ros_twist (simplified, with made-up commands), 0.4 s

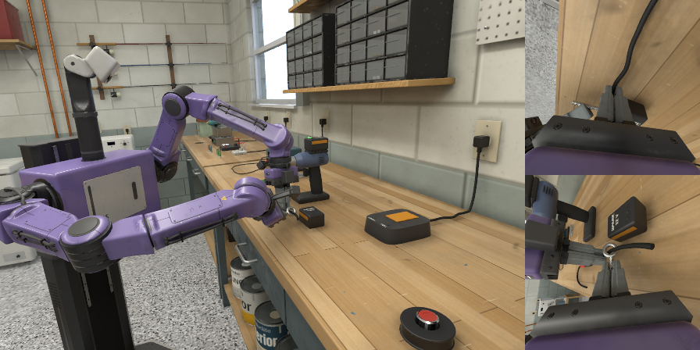R 587 167 51, -3 86 -51, 62 -38 -69, 6. L 571 230 44, 10 -13 -99, 54 84 -6, 6. Camera 937 -610 383, -44 86 -25, 89 44 -6

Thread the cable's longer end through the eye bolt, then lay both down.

right_twist: {linear: {x: 0.015, y: 0.013, z: -0.035}, angular: {x: -0.26, y: -0.29, z: 0.34}}
right_gripper: {position: 0.000}
left_twist: {linear: {x: 0.000, y: 0.013, z: -0.040}, angular: {x: 0.05, y: 0.03, z: 0.06}}
left_gripper: {position: 0.000}
